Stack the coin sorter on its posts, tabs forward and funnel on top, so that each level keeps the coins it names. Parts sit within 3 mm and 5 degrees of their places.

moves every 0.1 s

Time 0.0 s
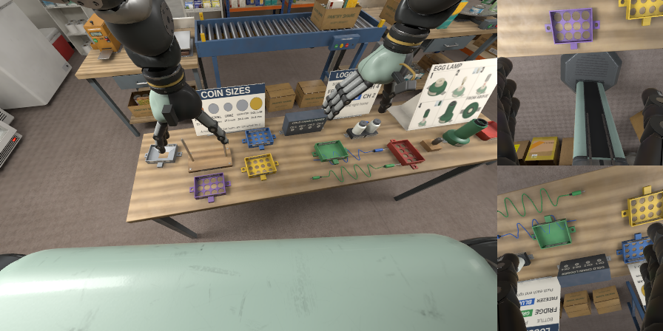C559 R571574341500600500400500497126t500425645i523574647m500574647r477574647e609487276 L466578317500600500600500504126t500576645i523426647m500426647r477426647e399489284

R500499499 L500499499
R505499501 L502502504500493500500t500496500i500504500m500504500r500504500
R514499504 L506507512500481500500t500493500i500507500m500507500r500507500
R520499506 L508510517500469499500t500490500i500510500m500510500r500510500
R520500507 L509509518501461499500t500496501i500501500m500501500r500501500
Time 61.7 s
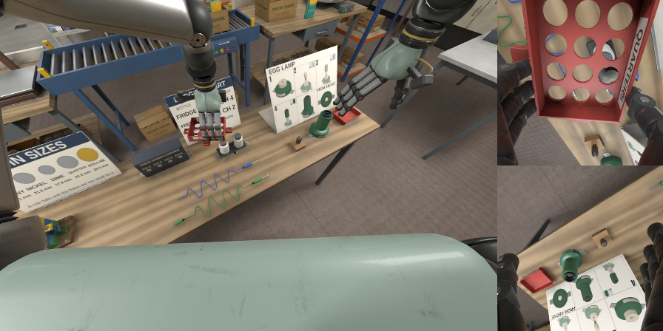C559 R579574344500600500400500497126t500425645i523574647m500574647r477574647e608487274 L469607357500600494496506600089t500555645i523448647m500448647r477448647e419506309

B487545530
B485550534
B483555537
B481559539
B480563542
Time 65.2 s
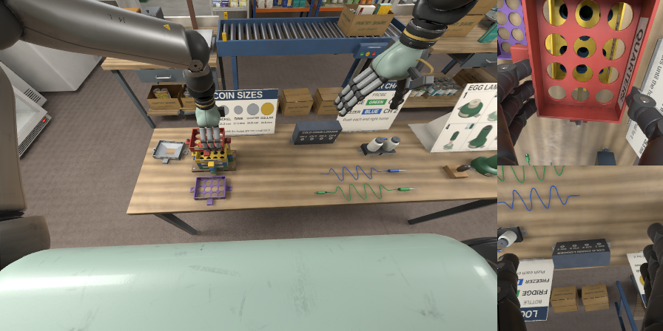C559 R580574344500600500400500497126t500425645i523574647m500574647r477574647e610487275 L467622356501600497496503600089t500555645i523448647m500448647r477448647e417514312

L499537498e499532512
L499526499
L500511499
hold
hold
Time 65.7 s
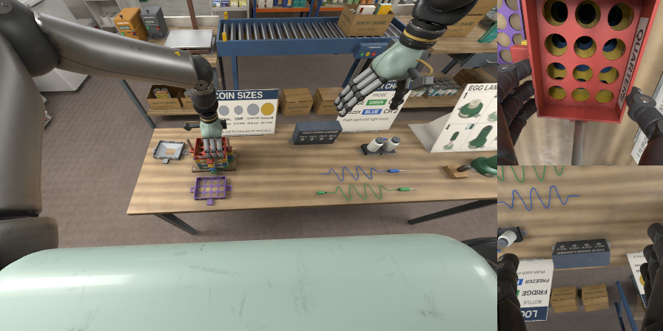C559 R580574344500600500400500497126t500425645i523574647m500574647r477574647e610487275 L467634356501600497496503600089t500555645i523448647m500448647r477448647e417524315

L499500499
hold
Lt500472498i500516500m500516500r500516500
L499499499t500490500i500505500m500505500r500505500
Lt500501500i500499500m500499500r500499500
hold
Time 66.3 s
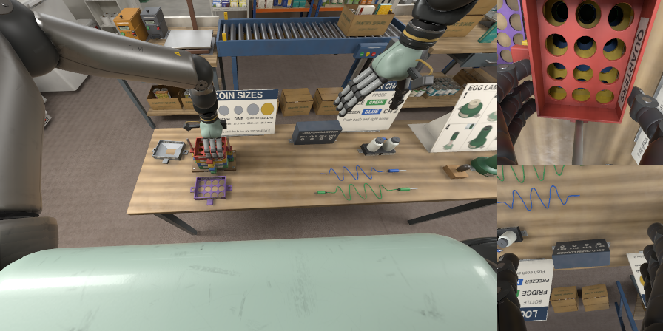C559 R580574344500600500400500497126t500425645i523574647m500574647r477574647e610487275 L467634356501600497496503600093t500557645i523447646m500447646r477447646e417524316

Li500499500m500499500r500499500
Lt500500501i500499500m500499500r500499500
Lt500502500i500497500m500497500r500497500
L499498499t500506500i500494500m500494500r500494500
L499496499t500508499i500491500m500491500r500491500
L500488499t500505500i500494500m500494500r500494500
L499479497
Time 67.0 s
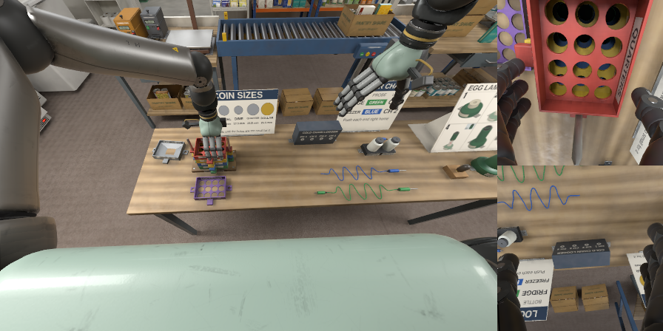C559 R580574344500600500400500497126t500425645i523574647m500574647r477574647e610487275 L467630356501600497496503600109t500565645i523438647m500438647r477438647e416522315

L497466492
L494459484499500500500
L487471468e479480483
L480492452499499501500e470490482
L478509447t500499500e468501485
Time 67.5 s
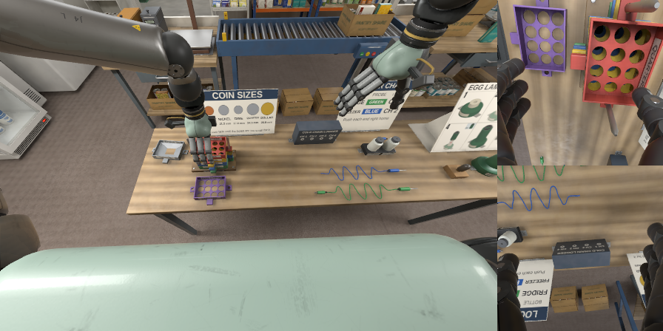C559 R580574344500600500400500497126t500425645i523574647m500574647r477574647e610487275 L461617340501600497496503600109t500565645i523438647m500438647r477438647e405512307

L479521448e471509489
L482528454e477515494
L486530462498499500500e484518498
L492527478e494516503
L496523490
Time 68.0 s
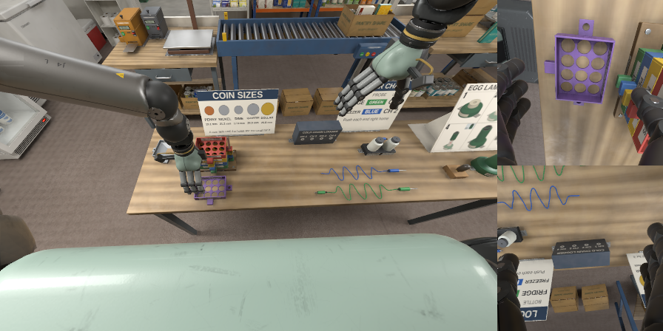C559 R580574344500600500400500497126t500425645i523574647m500574647r477574647e610487275 L454633321501600495495505600108t500564645i523438647m500438647r477438647e395519304

L499512497
hold
hold
hold
L500509499e499513504
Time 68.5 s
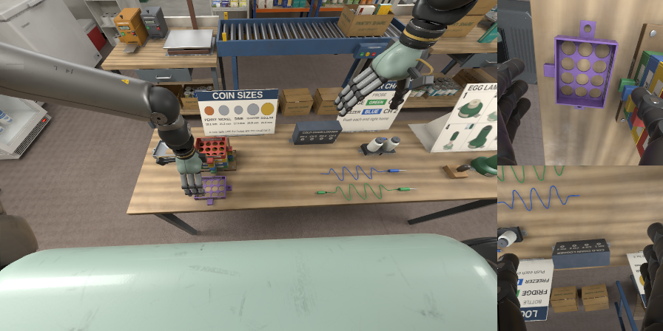C559 R580574344500600500400500497126t500425645i523574647m500574647r477574647e610487275 L453635321501600495495505600108t500564645i523438647m500438647r477438647e395521305

L500520500501501500500e498525507
L499526499e502526508
L499528499e501529507
L500530499e500533506
L500529499500500500500e503528506
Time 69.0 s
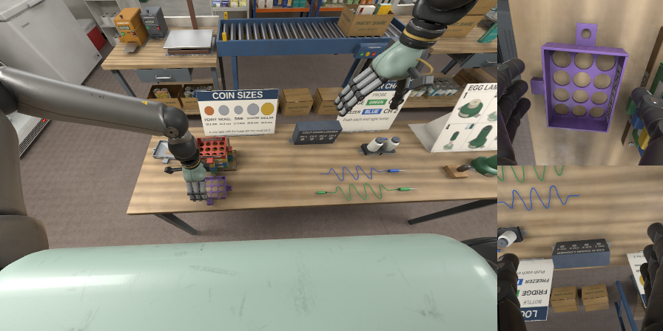C559 R580574344500600500400500497126t500425645i523574647m500574647r477574647e610487275 L453651321500600495495505600108t500564645i523438647m500438647r477438647e394536308

L500523498
L500517499
L499509499
L499502499
hold
hold
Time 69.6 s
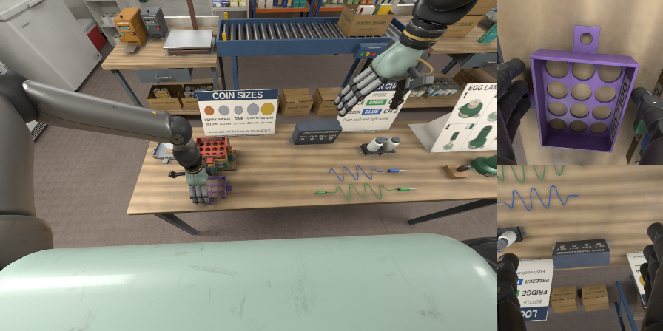C559 R580574344500600500400500497126t500425645i523574647m500574647r477574647e610487275 L453657321500600495495505600108t500564645i523438647m500438647r477438647e395542310

Lt500497500i500503500m500503500r500504500
Lt500495500i500505500m500505500r500505500
Li500505500m500505500r500505500
Lt500497500i500505500m500505500r500505500
Lt500498500i500505500m500505500r500505500
Lt500498500i500505500m500505500r500505500
Lt500497500i500505500m500505500r500505500
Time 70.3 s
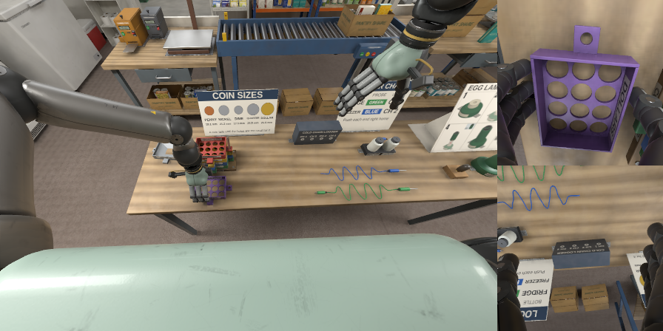C559 R580574344500600500400500497126t500425645i523574647m500574647r477574647e610487275 L453657321500600495495505600095t500559645i523446646m500446646r477446646e395542310

Lt500498500i500505500m500505500r500505500
Lt500499500i500501500m500501500r500501500
Lt500486501i500506501m500506501r500506501
Lt500471500i500513501m500513501r500513501
Lt500461497i500519500m500519500r500519500
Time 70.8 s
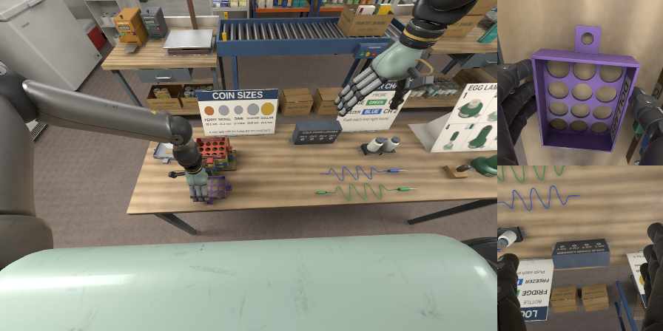C559 R580574344500600500400500497126t500425645i523574647m500574647r477574647e610487275 L453657321500600495495505600091t500557645i523448647m500449647r477449647e395542310

L500494499
L500484499t500461495i500521499m500521499r500521499
L500471499
L500458500
L500448502
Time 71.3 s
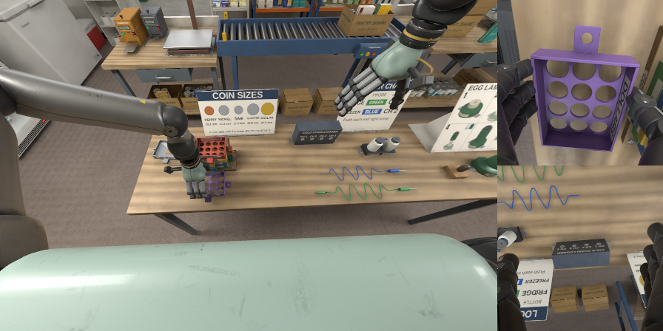C559 R580574344500600500400500497126t500425645i523574647m500574647r477574647e610487275 L453645321500600495495505600089t500556645i523449647m500449647r477449647e393535307

L500443505e496464488
L500443511e499464488
L500444518e503468490
L500451529
L500464541
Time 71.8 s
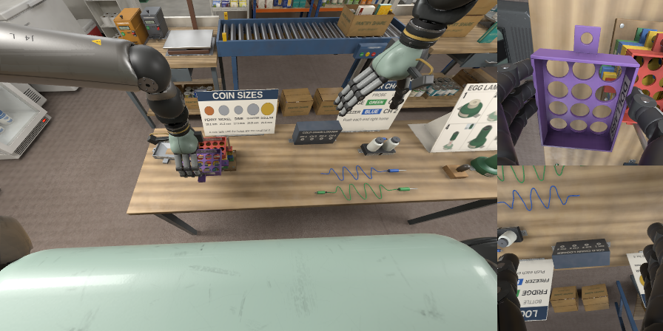C559 R580574344500600500400500497126t500425645i523574647m500574647r477574647e610487275 L453615330500600495496505600089t500556645i523449647m500449647r477449647e392517301

L500478549
L501491550
L500498542
L500500529e520499510
L499499517e514498506
